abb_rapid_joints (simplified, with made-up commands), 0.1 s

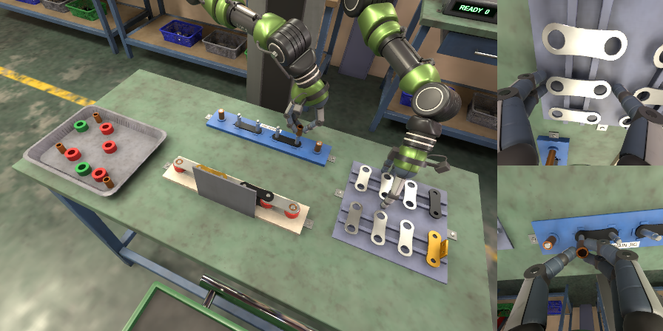R joints -49 -7 98 20 -55 148, 316 101 924, 0 0 -100, -25 -97 0, 7, tips 0 -12 145, 12 14 147, -12 10 146. L joints 26 -8 88 30 -52 128, 428 344 861, -2 0 -100, 97 -23 -2, 98, tips 0 58 145, 12 -57 146, -12 -57 147. Torso joints 816. Base. Camera 884 43 1439, -62 -9 -78, -18 98 2
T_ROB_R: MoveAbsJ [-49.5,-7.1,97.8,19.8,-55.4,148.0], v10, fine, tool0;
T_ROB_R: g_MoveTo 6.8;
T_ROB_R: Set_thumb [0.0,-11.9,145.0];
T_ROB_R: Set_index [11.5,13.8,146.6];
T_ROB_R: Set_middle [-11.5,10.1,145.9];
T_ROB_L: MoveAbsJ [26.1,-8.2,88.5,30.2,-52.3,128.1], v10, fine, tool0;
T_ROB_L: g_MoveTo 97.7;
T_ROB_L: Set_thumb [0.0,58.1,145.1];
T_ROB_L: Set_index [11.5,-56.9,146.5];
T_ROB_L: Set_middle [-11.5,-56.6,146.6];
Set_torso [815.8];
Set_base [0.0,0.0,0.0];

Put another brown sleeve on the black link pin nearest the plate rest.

T_ROB_R: MoveAbsJ [-49.6,-6.9,95.0,20.4,-52.9,147.0], v150, fine, tool0;
T_ROB_R: g_MoveTo 0.0;
T_ROB_R: Set_thumb [0.0,-4.4,142.0];
T_ROB_R: Set_index [11.5,4.7,143.3];
T_ROB_R: Set_middle [-11.5,4.7,144.0];
T_ROB_L: MoveAbsJ [26.0,-8.2,88.5,30.1,-52.3,128.2], v10, fine, tool0;
T_ROB_L: g_MoveTo 98.0;
T_ROB_L: Set_thumb [0.0,58.1,144.8];
T_ROB_L: Set_index [11.5,-57.2,146.4];
T_ROB_L: Set_middle [-11.5,-57.0,146.6];
Set_base [-0.1,-0.1,0.0];
